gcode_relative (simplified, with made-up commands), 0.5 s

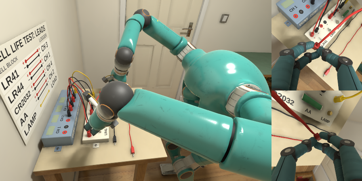R 516 -100 93, 13 -36 -92, 48 -79 38, 0, tips 0 -8 144, 12 13 147, -12 0 143. L 586 183 145, 22 -51 -83, -75 -63 19, 0, tips 0 8 145, 12 -12 147, -12 1 143. Base. Camera 553 550 526, -18 -82 -55, -98 16 8

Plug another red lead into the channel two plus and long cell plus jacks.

T1 G91 G1 X6.0 Y36.7 Z20.8 A19.2 B-12.0 C-17.9 S0.0
T1 M100 (index) 0.0 -1.3 -0.6
T2 G91 G1 X68.5 Y3.8 Z6.7 A-6.2 B-0.7 C1.2 S0.0
